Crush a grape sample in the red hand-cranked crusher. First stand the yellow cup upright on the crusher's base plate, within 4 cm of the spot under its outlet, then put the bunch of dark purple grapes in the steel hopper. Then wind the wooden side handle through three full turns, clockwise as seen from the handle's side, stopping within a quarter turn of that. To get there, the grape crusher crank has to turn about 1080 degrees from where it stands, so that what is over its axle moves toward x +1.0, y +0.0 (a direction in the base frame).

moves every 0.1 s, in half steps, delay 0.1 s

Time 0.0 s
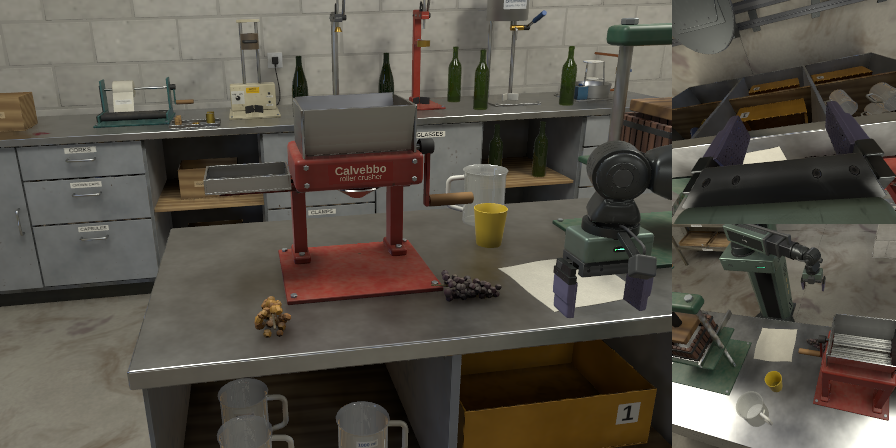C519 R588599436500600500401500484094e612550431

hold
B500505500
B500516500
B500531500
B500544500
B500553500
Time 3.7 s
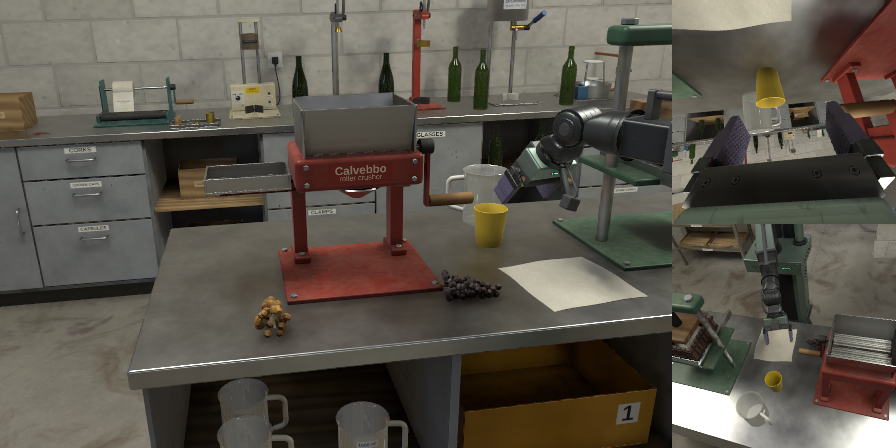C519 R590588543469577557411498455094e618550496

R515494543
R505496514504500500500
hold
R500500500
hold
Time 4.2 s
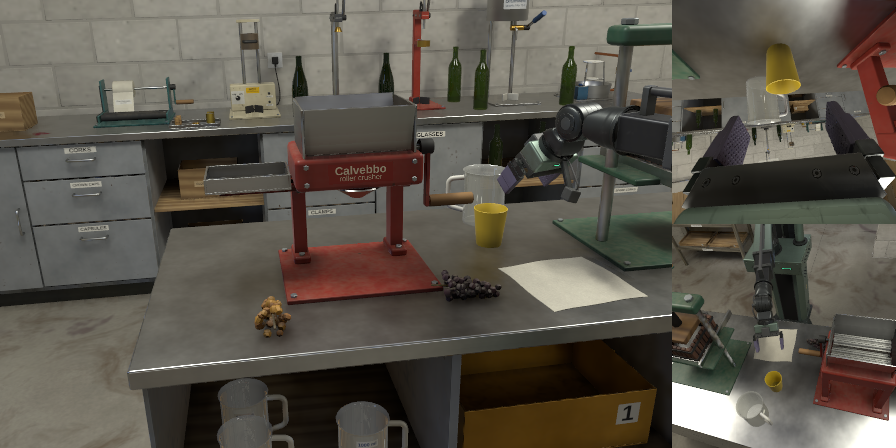C519 R593586551469574559411500454094e620550500

R500508500e500508500
R500522500e500522500
R500538500e500536500
R500550500e498544502
R500558500e496544506
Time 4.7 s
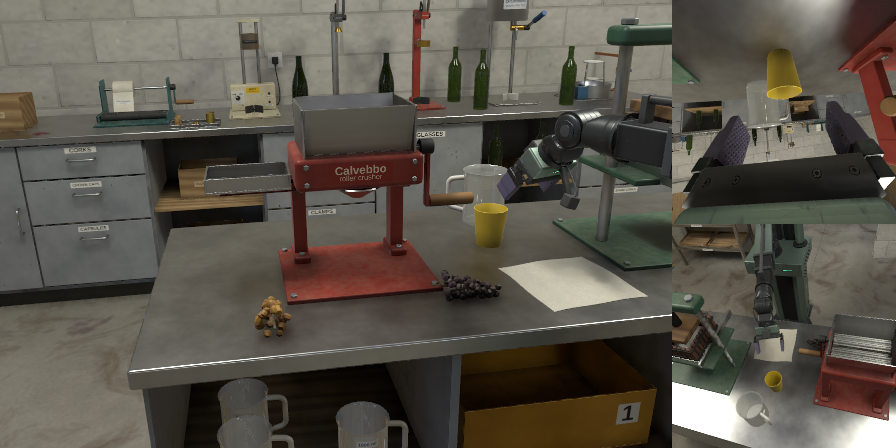C519 R593592551469574559411500454094e620557500

R500556500e498544504
R500552500e498544502
R500552500e498544502
R500552500e498544502
R500552500e500544500
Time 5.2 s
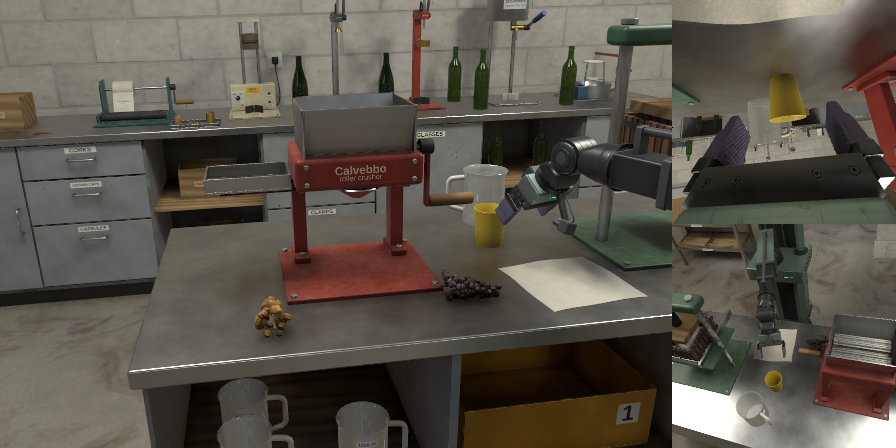C519 R593604551470576558411500454094e619567501

R500546500e500544500
R500536500e502540496
R500520500e502524498
hold
hold
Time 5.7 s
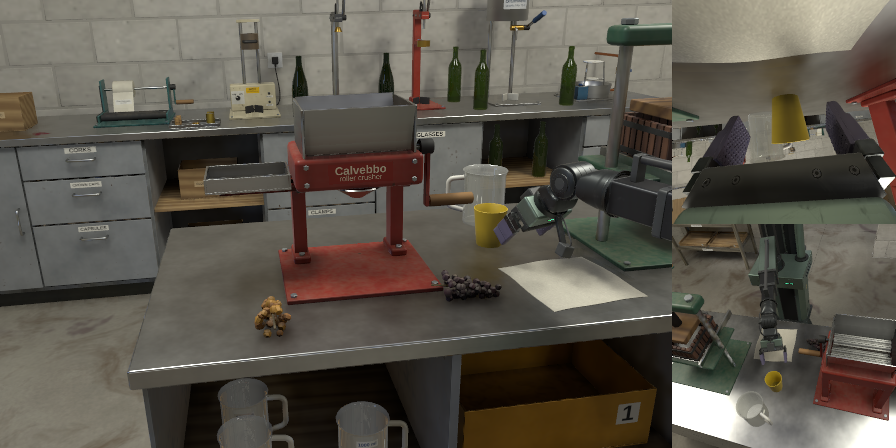C519 R593614551469574560411500454094e620578500

hold
hold
R488502527498500500494
R475502554
R468502568498502498500
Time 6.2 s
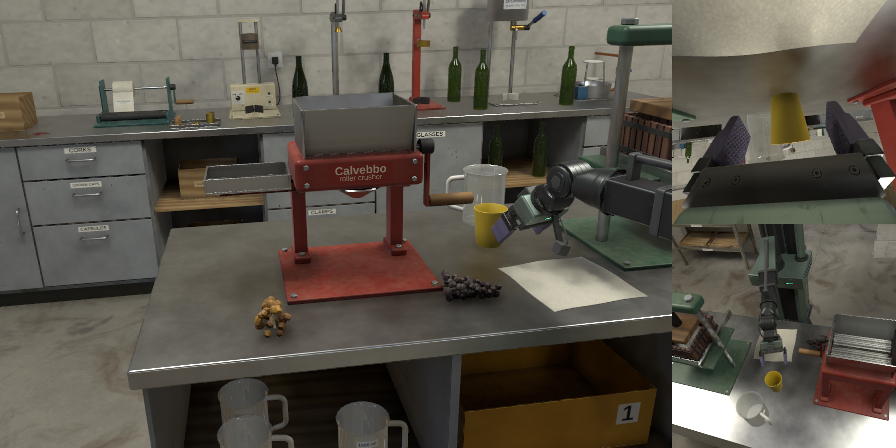C519 R590614557469575559411500454094e617578506

R468500568
R470500566
R472498558502500502500
R477498546
R482500533
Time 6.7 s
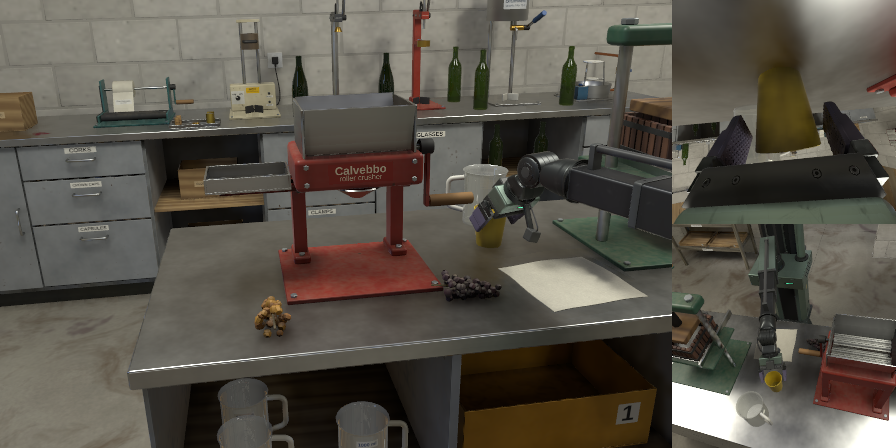C519 R583614573470575559411500455088e609578523

R491500517
hold
hold
hold
R500500500500500500497
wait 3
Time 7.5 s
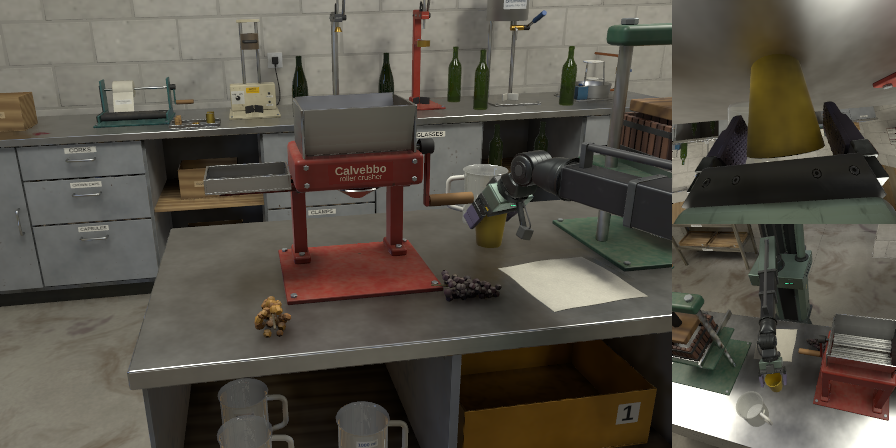C519 R581614576470575559411500455088e608578525

hold
R500500500500500500497
hold
R500500500500500500497
hold
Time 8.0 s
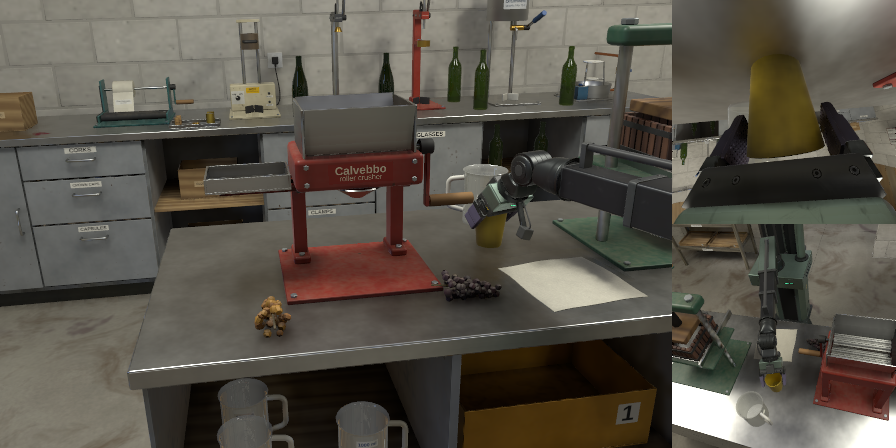C519 R581614576470575559411500455079e608578524

R500500500500500500497
hold
R500500500500500500497
hold
R500500500500500500497
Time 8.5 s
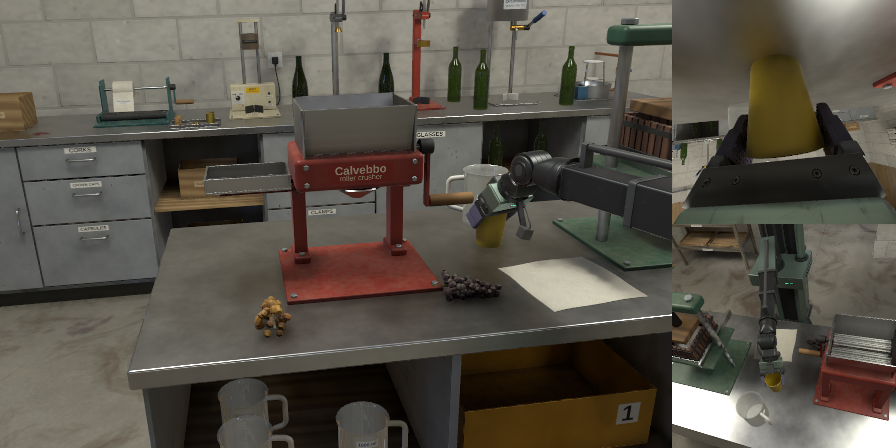C519 R581614576470575559411500455073e608578524

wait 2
R500496498502500502500
R495482486514496507500
R492466468525494512500
R490466441523490513500
R489478417514488507500
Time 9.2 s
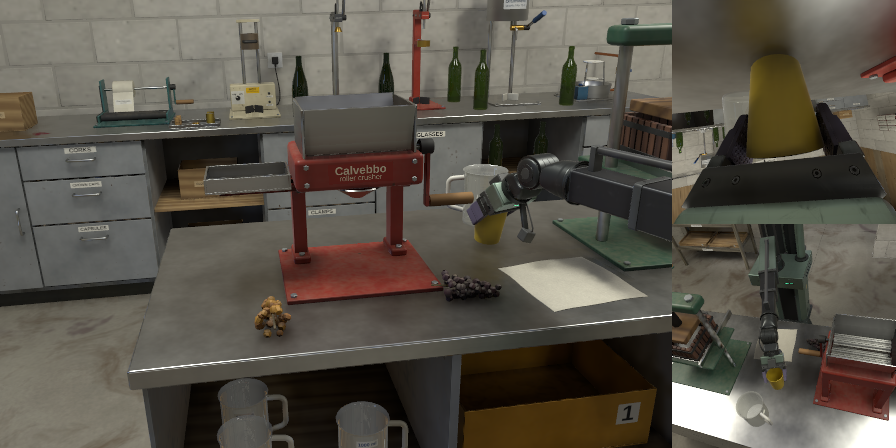C519 R580609568462564567413500450073e610578514

R482490403506488504500
R474500402500490500500
R462504406498494500500
R450502411496500502500
R441502418498504502500
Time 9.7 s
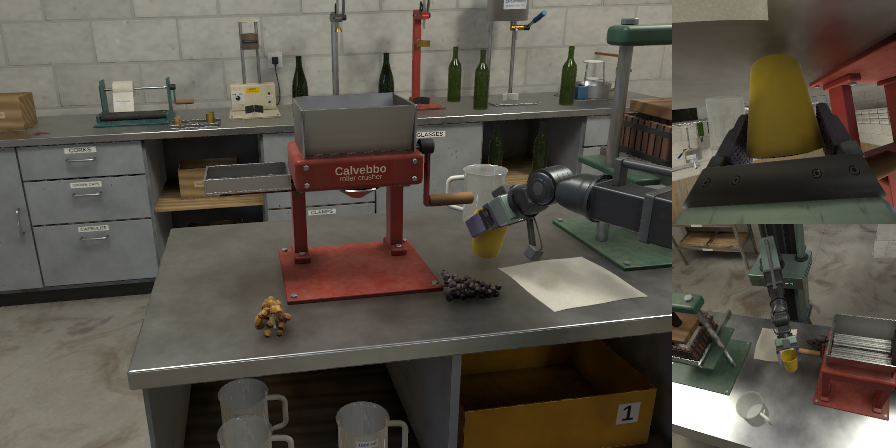C519 R573608545456562565417500445073e609578494

R435500424500504500500
R427498431502506500500
R422494439502508502500
R415490449506508504500
R409486460508506505500
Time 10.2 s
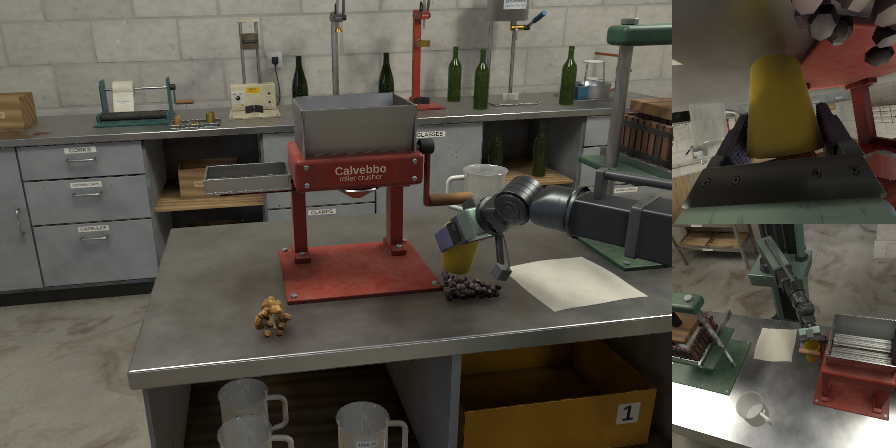C519 R551607524460560570413500451073e589578474

R404490470508504503500
R400496478504504502500
R399498490504504500500
R402500502
R409506514496504498500
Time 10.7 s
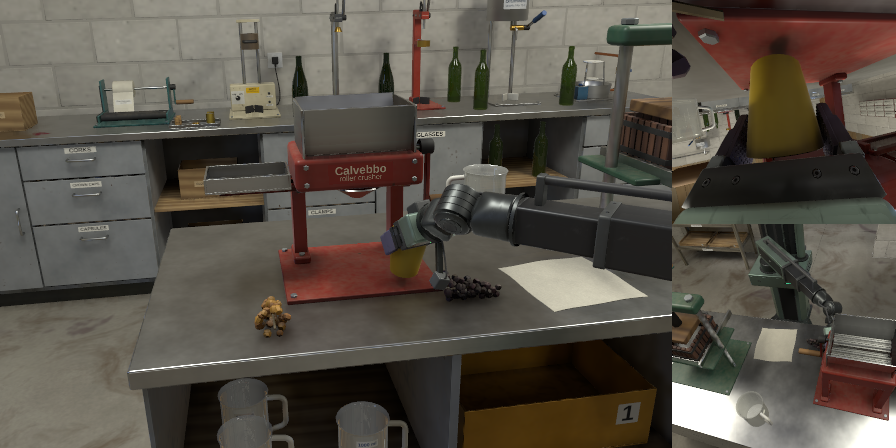C519 R526605519463556574411501455073e568578470

R421514523490506497500
R437518524486504495500
R453520521486504495500
R469518516488504495500
R479516513490502497500
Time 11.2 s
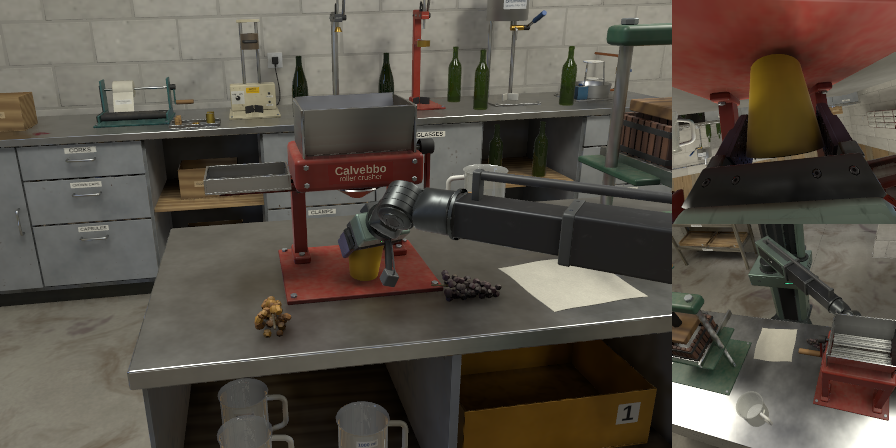C519 R508610525469566569409500459073e544578479

R489508509494500498500
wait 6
R500500500500500500521
hold
hold
hold
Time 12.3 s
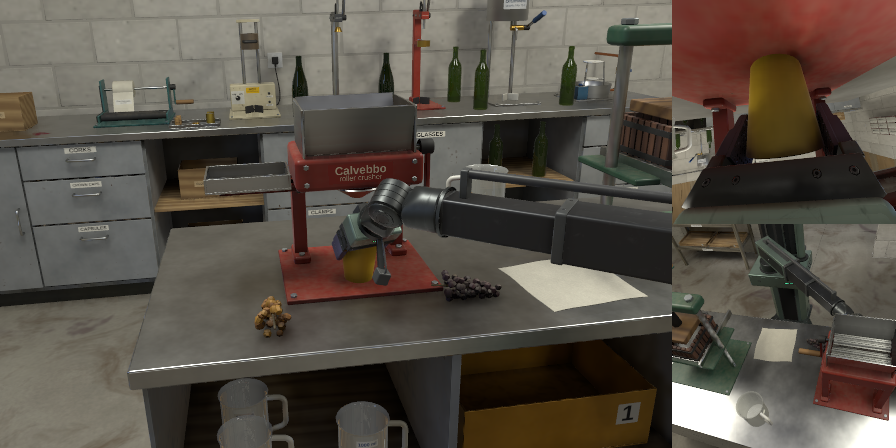C519 R506611526470568567409500459073e542578481

hold
hold
R500500498
R514506473496494498500
R532512442492484495500
R551512423491474491500
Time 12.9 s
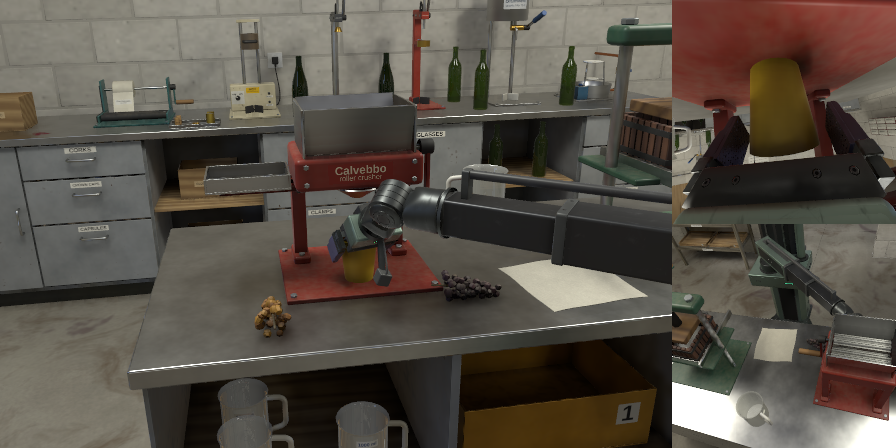C519 R508612522468570565410500456094e547578476

R565514418493466488500
R580510431497460488500
R593506452503456486500
R602506473505454488500
R608506489503450490500
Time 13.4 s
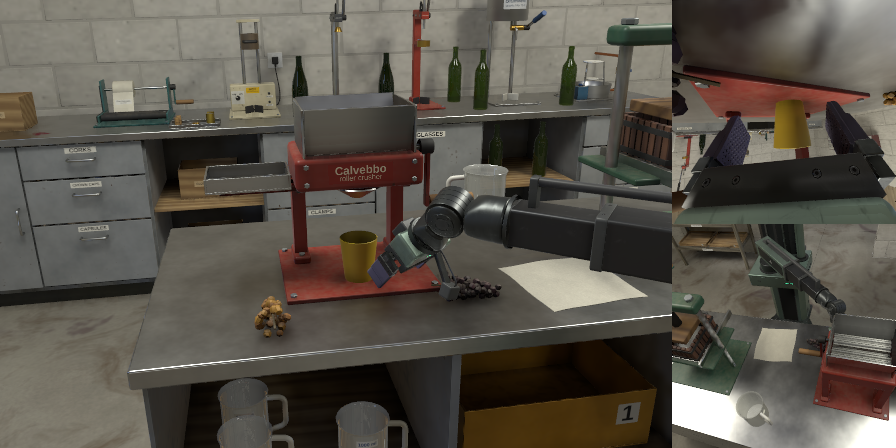C519 R529614505456575550432509427094e575578467

R606508497497450492500
R602508497492450497500
R600508496488448499500
R598506496486446499500
R584504495488452501500
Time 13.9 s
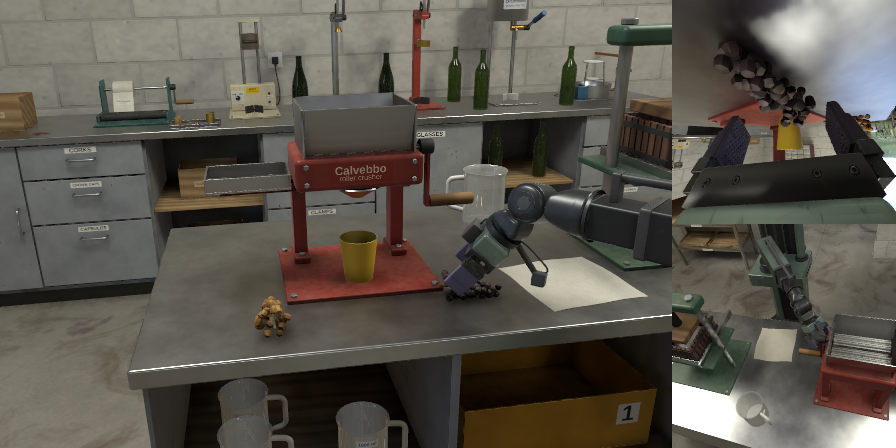C519 R558616503441578521474506404094e606578476

R568500496490460501500
R540500497494476500500
R514502501
R500502500498498498500
hold
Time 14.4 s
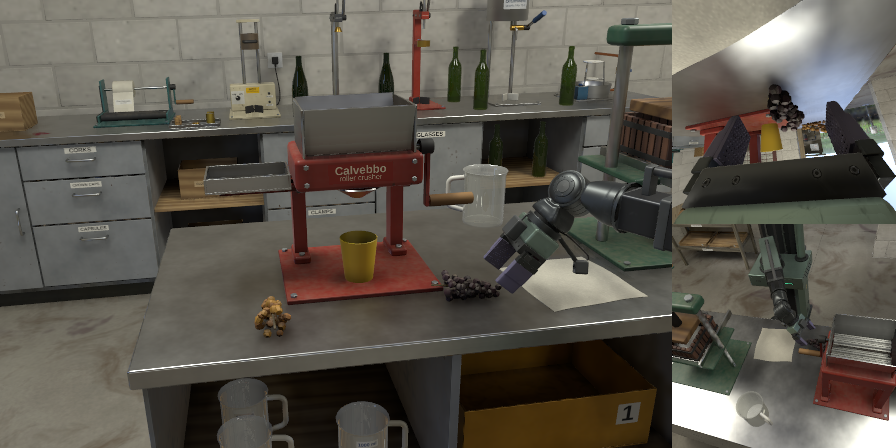C519 R570616502438578501498500400094e615578482

hold
R470518500501502480482
R444536500500502462500
R440542500499500450500
R458538499498498444500
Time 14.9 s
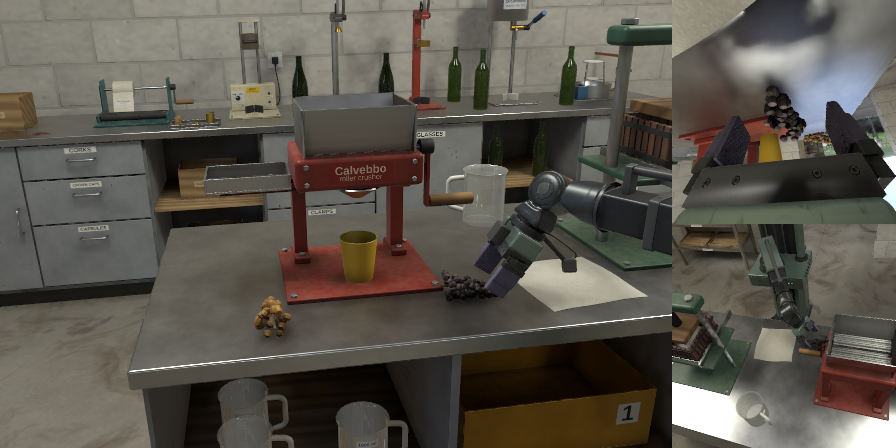C519 R564620502450586501498499400094e604578483

R472528500499498446500
R484516501499500452500
R494508500500500462500
R498504500500500472500
R498502500499500484500
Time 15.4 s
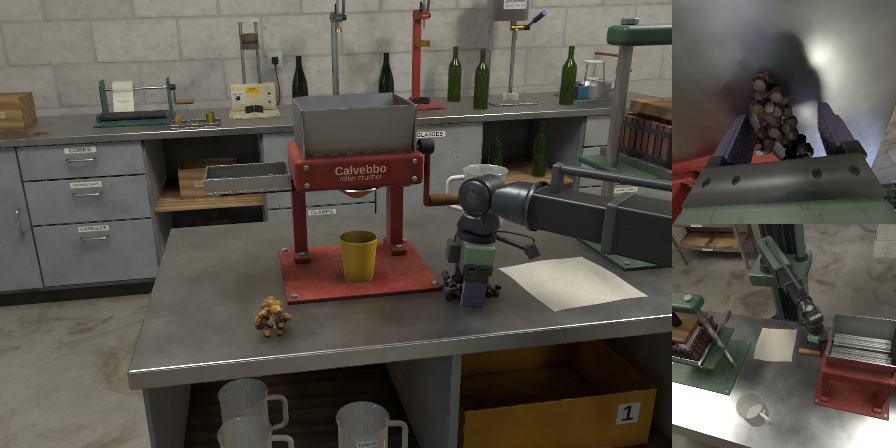C519 R557626502496600500498500400076e576578486

hold
hold
hold
R500500500500500502497
hold
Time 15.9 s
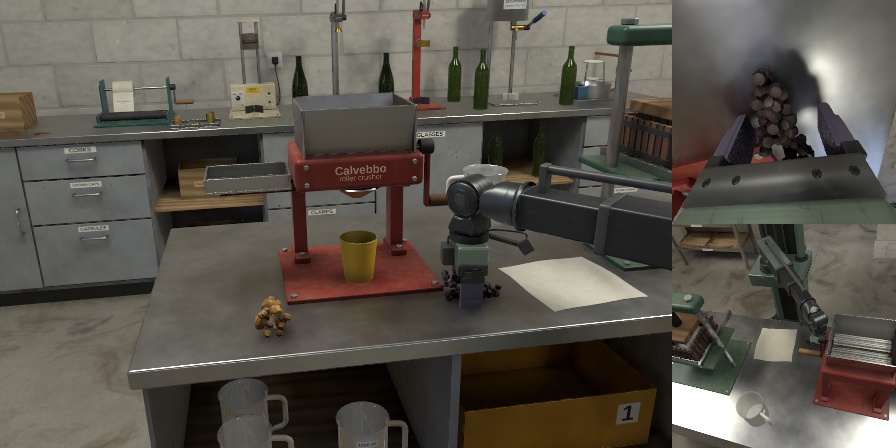C519 R557627502500600499498499400076e575578486

hold
hold
R500500500500500500497
hold
R500500500500500500497
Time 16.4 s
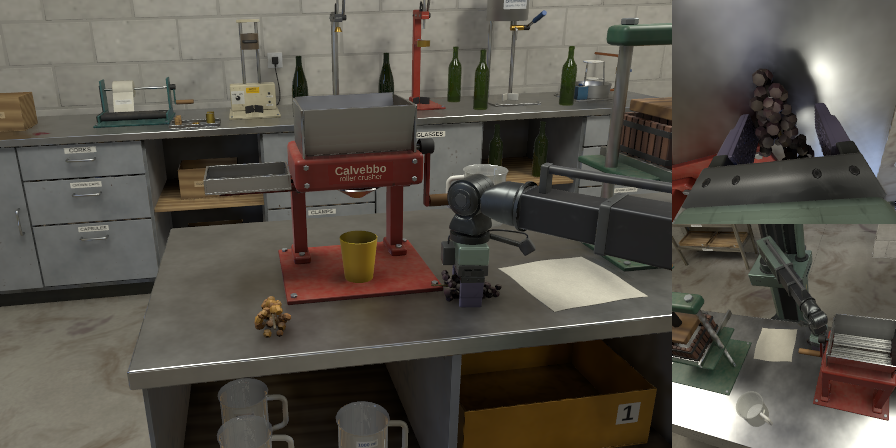C519 R557627502500600499498499400070e575578486

hold
R500500500500500500497
hold
R500500500500500500497
hold
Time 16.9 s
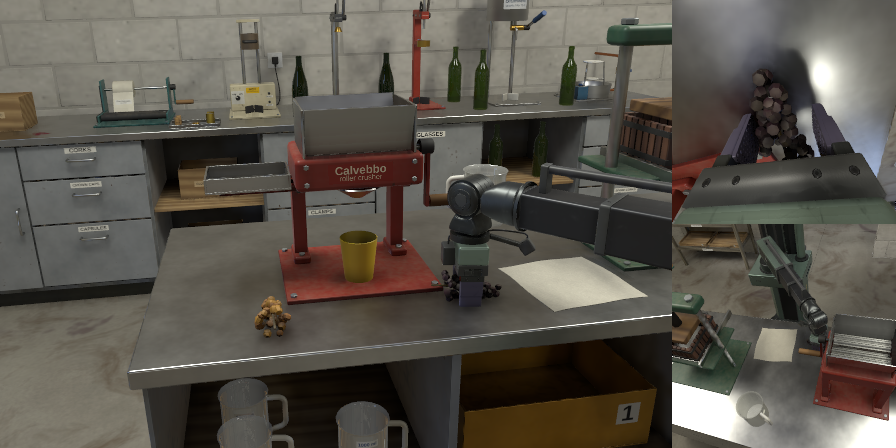C519 R557627502500600499498499400061e575578486

R500500500500500500497
hold
R500500500500500500497
hold
R500500500500500500497
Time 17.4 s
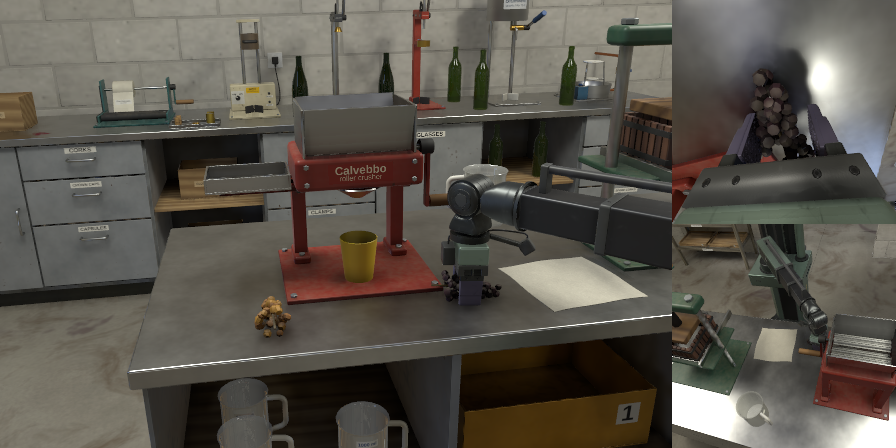C519 R557627502500600499498499400055e575578486

hold
R500500500500500500497
hold
R500500500500500500497
hold
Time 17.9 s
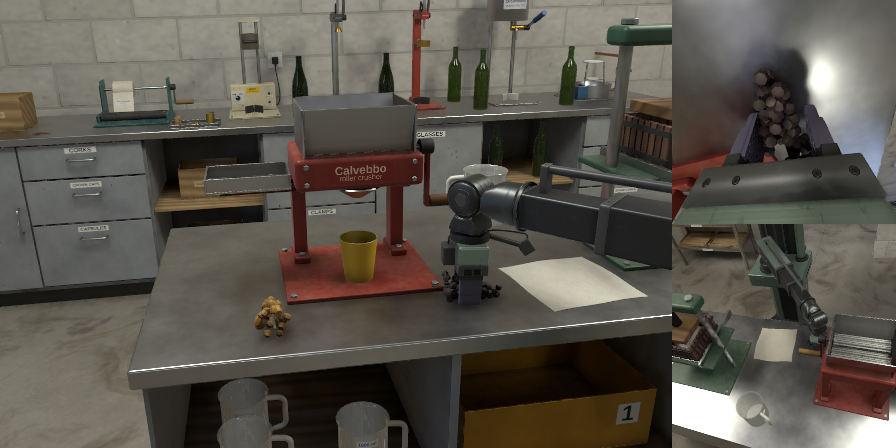C519 R557627502500600499498499400047e575578486

R500500500500500500497
hold
hold
R500500500500500500497
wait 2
R500498500
R500492500e498492500
R500484500e498484500
R500474500e498476500
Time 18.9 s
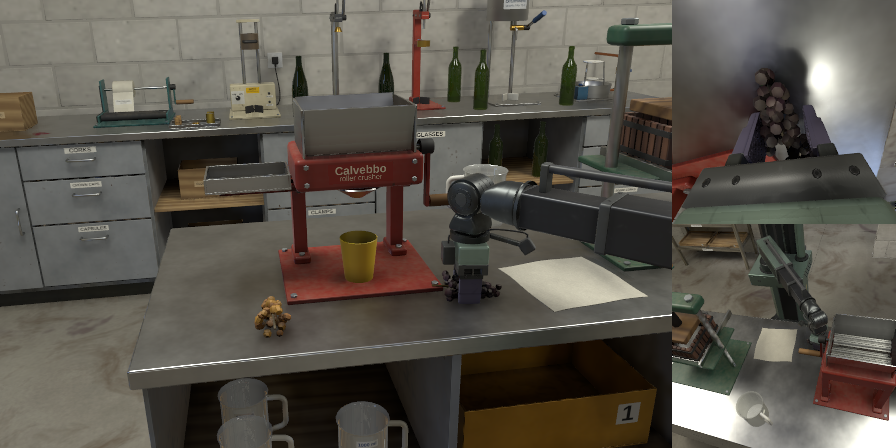C519 R557626502500600499498499400045e575576486

R500466500e500466500
R500458500e500460500
R500452500e500456500
R500446500e500456500
R500442500e500456500
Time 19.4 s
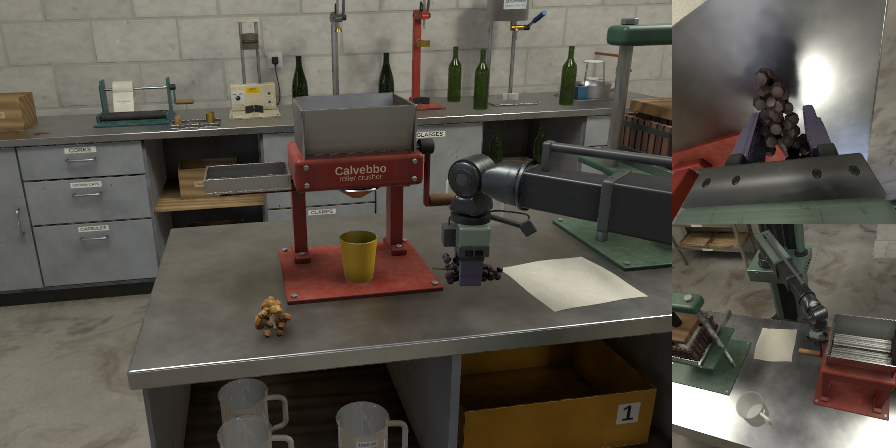C519 R557615502500600499498499400045e575565486

R500442500e500456500
R500440500e500456500
R500442500e500456500
R500442500e500456498
R500444500e500456498
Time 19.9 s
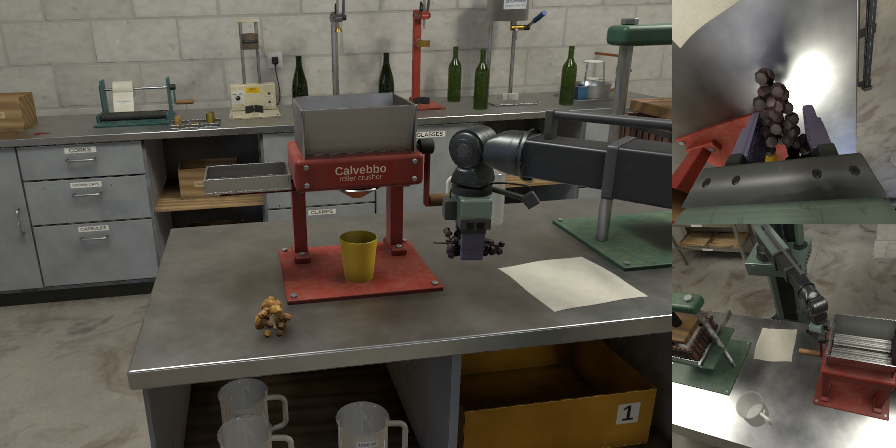C519 R556604502500600499498499400045e575555486

R500444500e500456498
R502444500e500456500
R502444500e500456500
R500442500e498456500
R500444500e498456500
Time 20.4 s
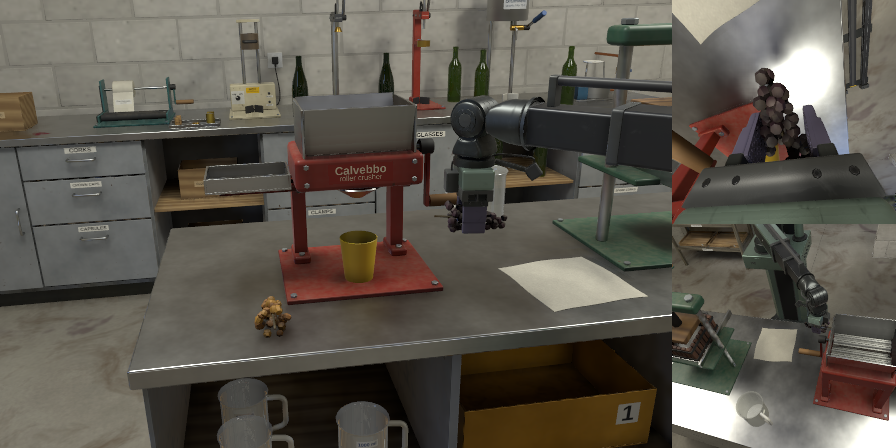C519 R557590502500600499498499400045e576540486

R500444500e498456500
R500444500e498456500
R500442500e498456500
R500442500e498456500
R500442500e498456500
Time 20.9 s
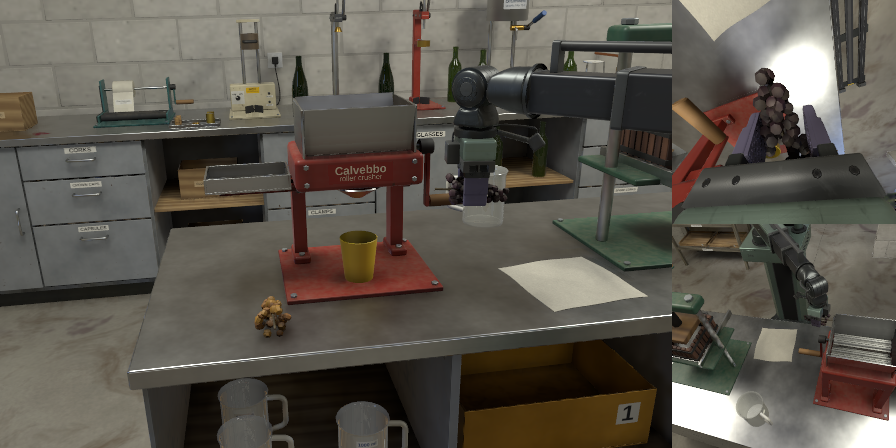C519 R557579502500600499498499400045e576530486

R500442500e498456500
R500442500e498456500
R500442500e498456500
R500444500e498456500
R500442500e498456500
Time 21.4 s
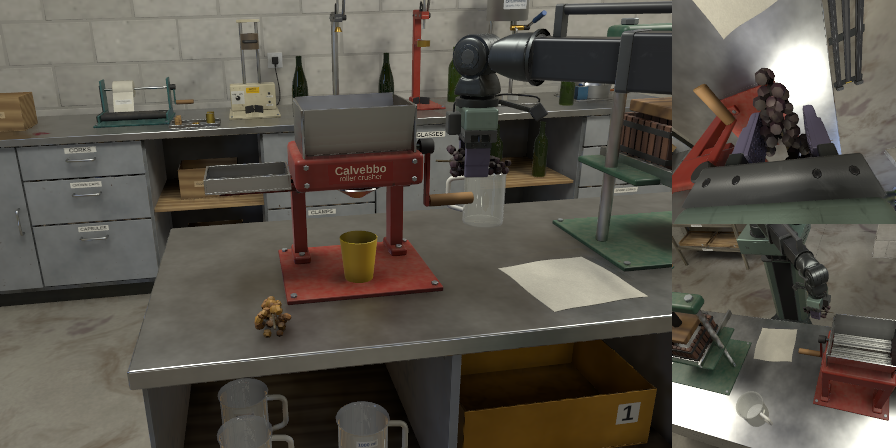C519 R557565502500600499498499400045e575515486

R500446500e498456500
R500450500e498456498
R500460500e498460498
R500472500e500474500
R500486500e500488500
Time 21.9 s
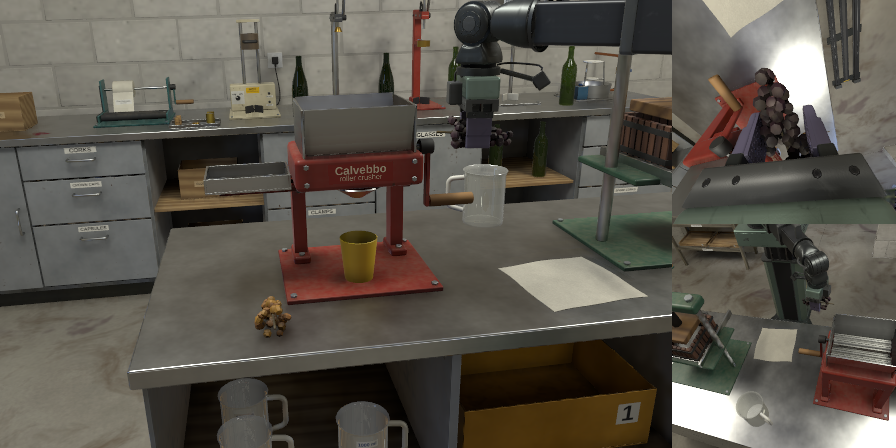C519 R557554502500600499498499400045e575505486

hold
hold
R498500500500500502500
R490500507499498516500
R481496513498498532500
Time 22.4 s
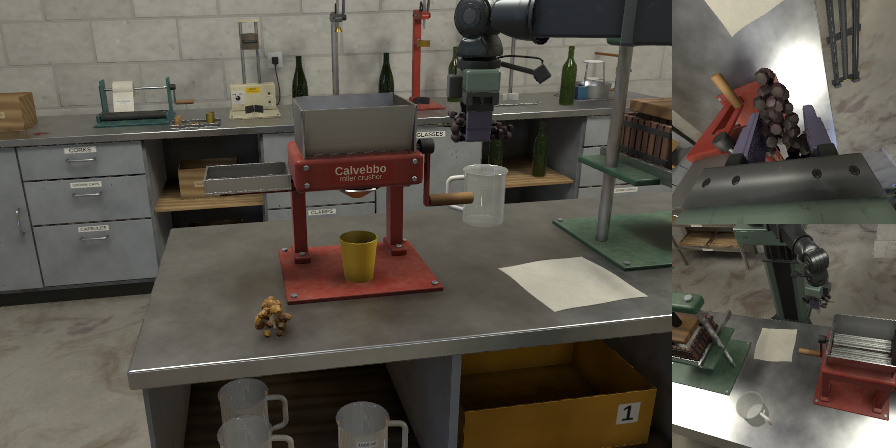C519 R556553503497600499498499400045e577504487

R473488520499498544500
R467478522497498552500
R466468526498500558500
R464456528498502560500
R460444533498502562500
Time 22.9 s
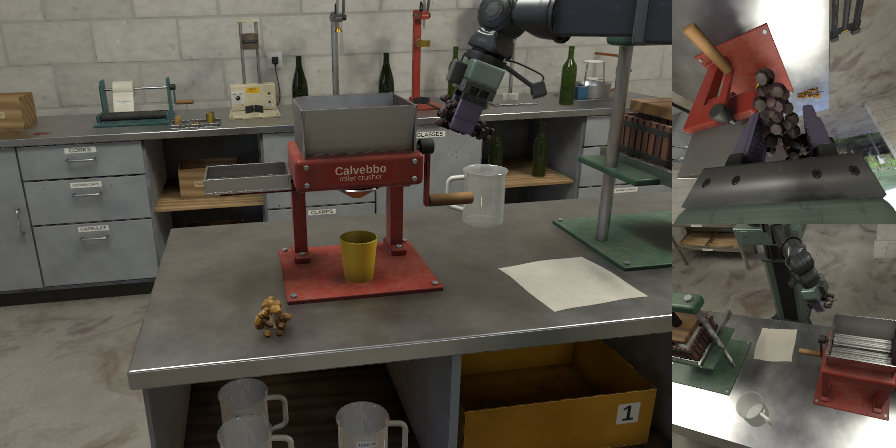C519 R548547509454589497500497400045e588504492

R458432537498504564500
R453420543494506567500
R447412550492506565500
R439416554488506557500
R431428553483504547500
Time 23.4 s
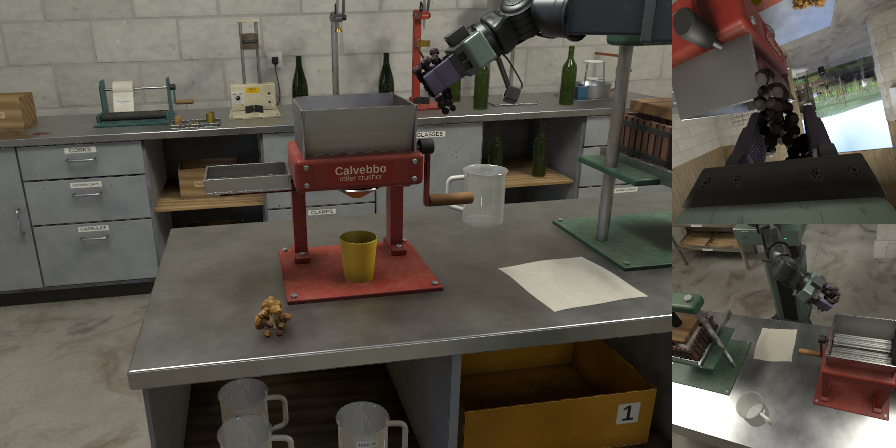C519 R535528520413549497499491400045e592504503

R421458549480500525500
R417494543476496502500
R422528537475490480500
R434550530476488464500
R449568523479486449500
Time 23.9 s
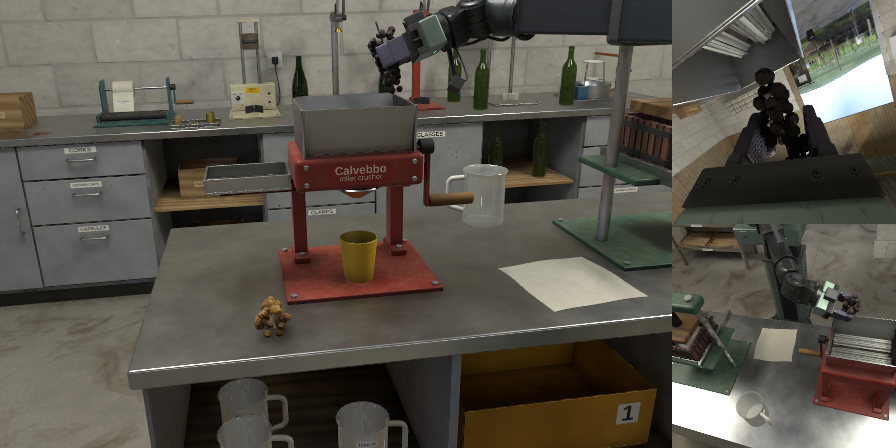C519 R514525532411543484502470405045e571504522

R465576514486486439500
R477574510494486436500
R484566505500486438500
R490558501510488441500
R494550500518486445500
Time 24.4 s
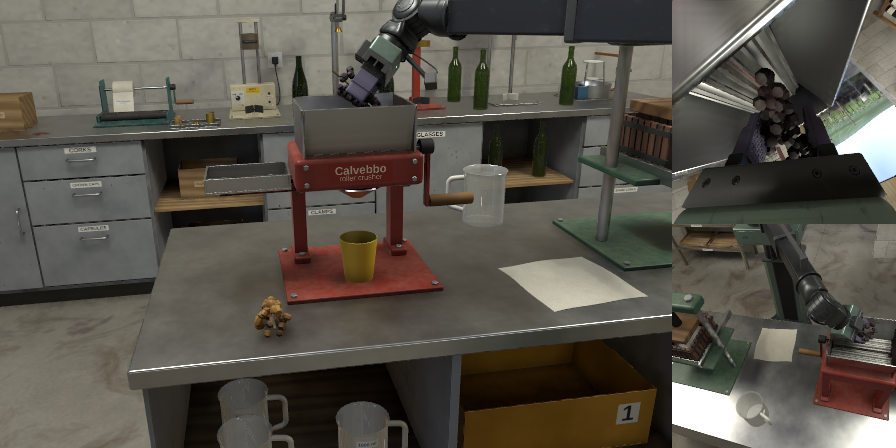C519 R506544535450582471494463407045e545504531

R496540502525486450500
R496530506531486456500
R499520510530488464500
R501510512526490470500
R503506510521492477500
